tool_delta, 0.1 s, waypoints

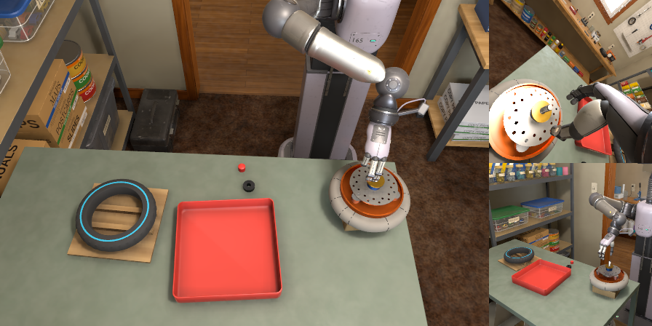R 305 782 548, 0 100 0, -28 0 -96, 54, tips 12 6 104, 20 73 105, 6 72 105, -8 34 55. Base. Camera 984, 0 81 58, 100 0 0

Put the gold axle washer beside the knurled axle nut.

R521498502500500507501t500500500i500500500m500500500r500500500 B500501500
